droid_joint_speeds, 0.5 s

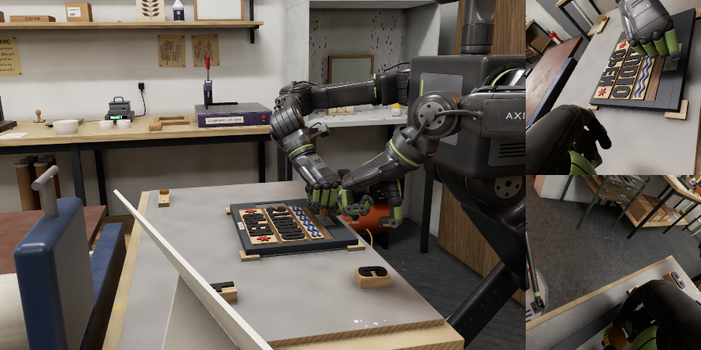R joints 82 29 -91 103 110 -61 -53, 356 9 42, 0 0 -100, -49 87 0, 10, tips 17 29 106, 18 64 108, 6 45 63, -10 43 56, -22 42 51. L joints 124 84 -126 134 88 -49 5, 358 241 106, 0 0 -100, -71 71 0, 21, tips 16 -22 107, 17 -71 108, 6 -44 74, -10 -40 66, -21 -39 59. Torso joints 383. Base. Camera 657 906 386, -17 -95 -26, -98 18 -2

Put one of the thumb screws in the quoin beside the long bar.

[-0.03, 0.00, -0.01, -0.02, -0.02, 0.02, -0.02, 1.00, 0.000, 0.000, 0.000, 0.000, 0.000, 0.000, 0.000, 0.000, 0.000, 0.000, 0.000, 0.000, 0.000, 0.000, 0.000, 0.00, 0.00, 0.00, 0.00, 0.00, 0.00, 0.00, 0.78, 0.000, 0.000, 0.000, 0.000, 0.000, 0.000, 0.000, 0.000, 0.000, 0.000, 0.000, 0.000, 0.000, 0.000, 0.000, 0.000, 0.000, 0.000, 0.000]
